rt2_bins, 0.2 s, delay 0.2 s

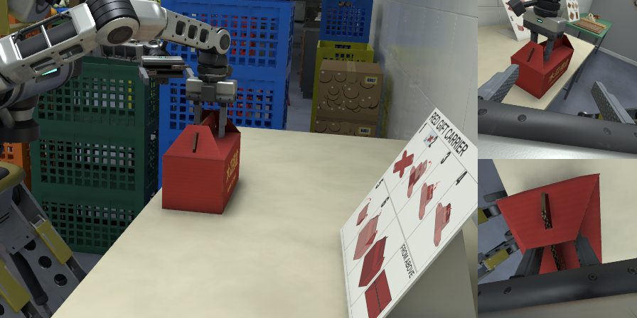R 452 105 932, 0 0 -100, 100 0 0, 44. L 311 278 1016, 43 -88 -21, -90 -44 0, 110. Base. Camera 690 -1240 1266, -12 95 -28, 99 14 5

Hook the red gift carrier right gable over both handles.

0 126 123 159 128 127 128 0 128 128 128 128 128 128 0 128 128 128
